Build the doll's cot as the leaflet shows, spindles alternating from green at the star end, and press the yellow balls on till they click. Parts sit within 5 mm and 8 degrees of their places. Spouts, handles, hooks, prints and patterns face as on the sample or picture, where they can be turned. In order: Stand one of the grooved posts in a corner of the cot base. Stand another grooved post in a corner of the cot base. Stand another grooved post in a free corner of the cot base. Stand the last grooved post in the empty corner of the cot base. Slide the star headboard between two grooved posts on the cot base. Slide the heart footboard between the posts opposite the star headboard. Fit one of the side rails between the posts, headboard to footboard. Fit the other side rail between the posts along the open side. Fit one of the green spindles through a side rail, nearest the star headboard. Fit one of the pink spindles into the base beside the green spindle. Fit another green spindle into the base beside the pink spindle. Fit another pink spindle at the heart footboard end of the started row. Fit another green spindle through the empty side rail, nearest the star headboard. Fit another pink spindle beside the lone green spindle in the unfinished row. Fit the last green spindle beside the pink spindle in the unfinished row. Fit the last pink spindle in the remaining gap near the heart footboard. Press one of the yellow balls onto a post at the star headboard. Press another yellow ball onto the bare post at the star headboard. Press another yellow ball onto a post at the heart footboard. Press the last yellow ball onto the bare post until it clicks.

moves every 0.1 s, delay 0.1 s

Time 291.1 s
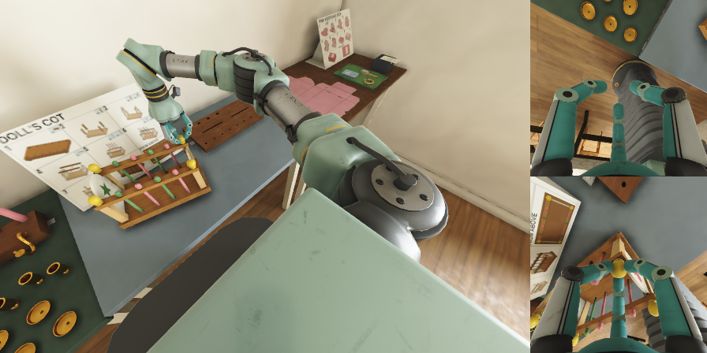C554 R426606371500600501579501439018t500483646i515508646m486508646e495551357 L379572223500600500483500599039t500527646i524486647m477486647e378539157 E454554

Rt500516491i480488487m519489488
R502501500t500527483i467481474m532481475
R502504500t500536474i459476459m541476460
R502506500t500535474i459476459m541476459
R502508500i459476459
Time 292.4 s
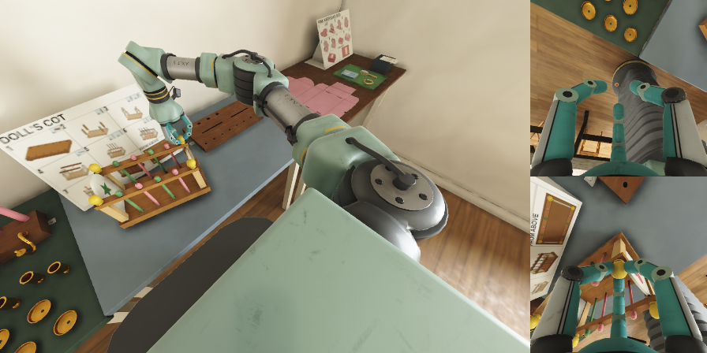C554 R425607372499600502579502439016t500484645i515508645m486508645e494552358 L379572224500600500483500598039t500527646i524486647m477486647e377539159 E454554

hold
hold
hold
R503500499t500530479i463479467m537479466
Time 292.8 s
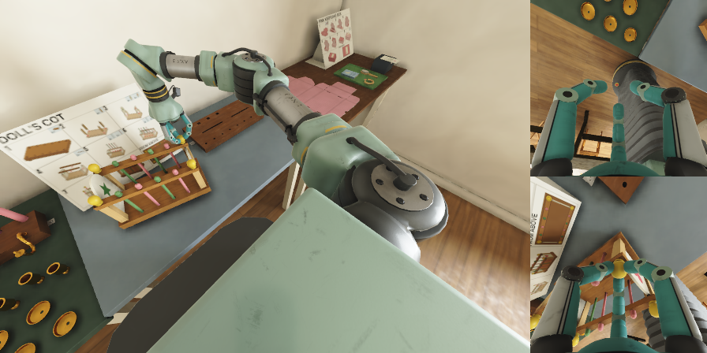C554 R425607371500600501579501439016t500484645i514508645m486508645e495551357 L379572223500600500483500599039t500527646i524486647m477486647e378539158 E454554

R503499499t500514493i482490489m518489489
R503499499500500499500t500499500i500500501m500500501
R502498500t500498500i501501500m499501500
R502491500t500497500i502501500m498501500
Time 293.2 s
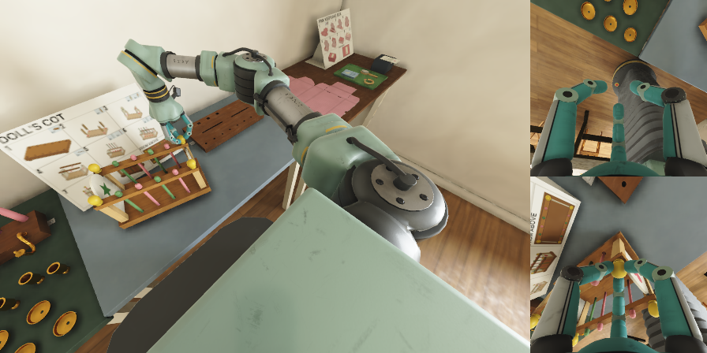C554 R426607371500600501579501439019t500483645i515509646m485509646e496551357 L379572223500600500483500599039t500527646i524486647m477486647e378539157 E454554

R502481499t500497499i502502499m498502499
R503466498t500495500i504503500m495503500
R505456496t500496501i504502501
R510449493t500497502i504502501m496502501
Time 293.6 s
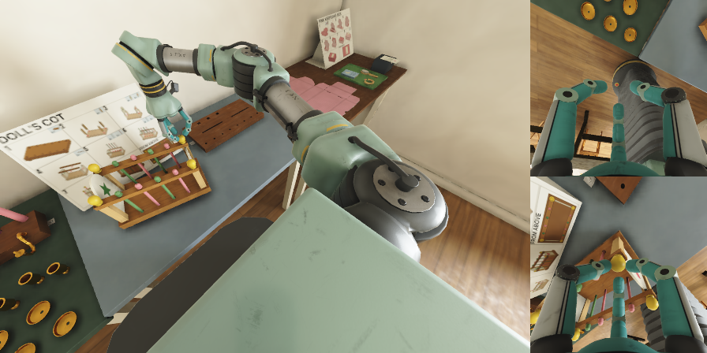C554 R426601371501600501579500439026t500479645i518511645m483510646e495547357 L380572223500600500483500599039t500527646i524486647m477486647e378539157 E454554

R515447488t500494501i506503500m494503500
R519451484t500491500i508504500m492504500
R521457482t500492500m493504500
R519469485
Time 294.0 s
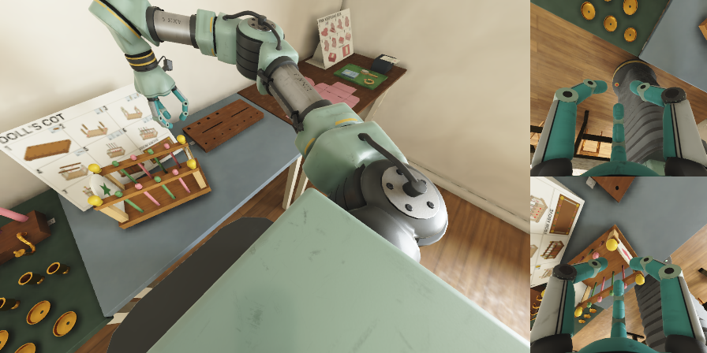C554 R430583367500600501580501439040t500472646i524514646m476514646e499535358 L380572223500600500483500599039t500527646i524486647m477486647e378539157 E454554

R515479489
R509489494i501501500
hold
hold
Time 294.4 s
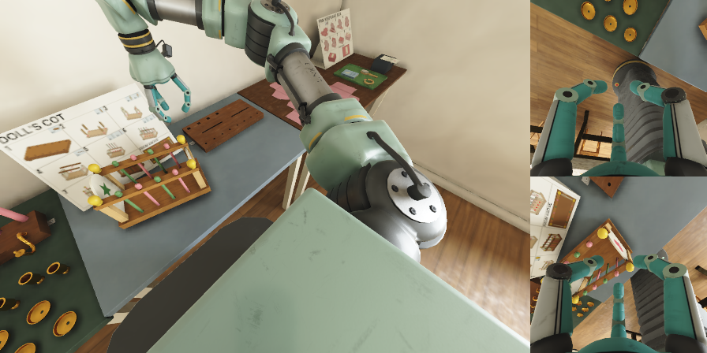C554 R435575363500600501579500439049t500467646i528516646m472516646e504530358 L379572223500600500483500599039t500527646i524486647m477486647e378539157 E454554

hold
hold
hold
hold
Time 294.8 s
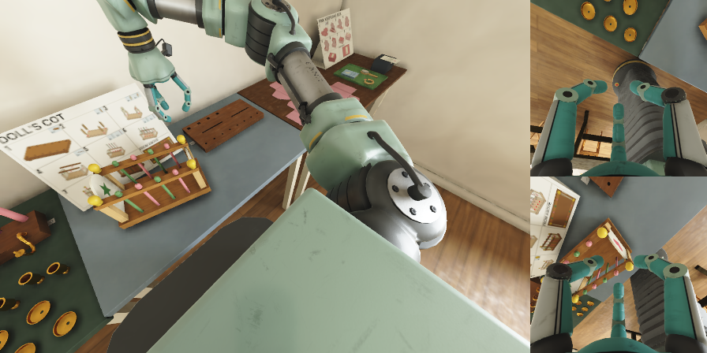C554 R435574363501600501579500439050t500467646i529517646m472516646e504530358 L379572223500600500483500599039t500527646i524486647m477486647e378539157 E454554

hold
hold
hold
hold
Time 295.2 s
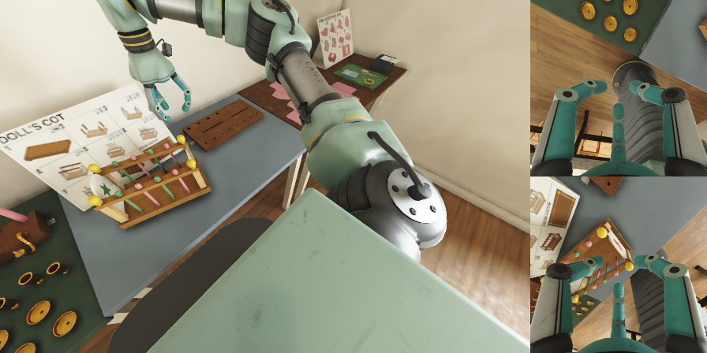C554 R435574363501600501579500439050t500467646i529517646m472516646e504530358 L379572223500600500483500599039t500527646i524486647m477486647e378539157 E454554

hold
hold
hold
hold
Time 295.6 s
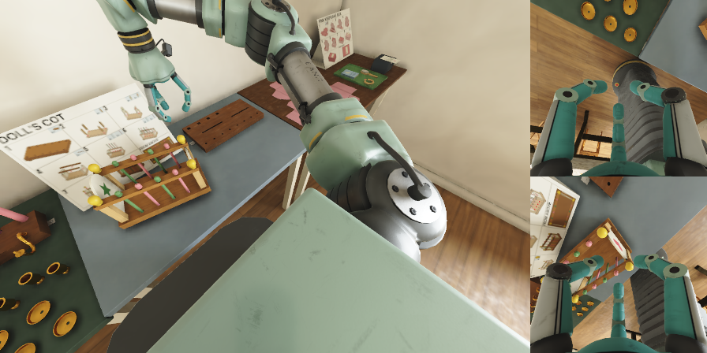C554 R435574363501600501579500439050t500467646i529517646m472516646e504530358 L379572223500600500483500599039t500527646i524486647m477486647e378539157 E454554

done
